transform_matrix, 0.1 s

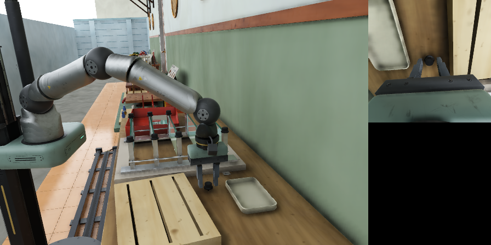R 673 -285 829, 0 0 -100, -98 -18 0, 36. Base. Camera 623 -1026 1253, -2 95 -30, 100 1 -4
matrix: 0.177 -0.984 0.003 0.673 -0.984 -0.177 -0.002 -0.285 0.002 -0.003 -1.000 0.829; gripper: 0.036
base: 0.000 0.000 0.000

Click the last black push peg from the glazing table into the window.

matrix: 0.177 -0.984 0.002 0.672 -0.984 -0.177 -0.002 -0.285 0.002 -0.002 -1.000 0.830; gripper: 0.000
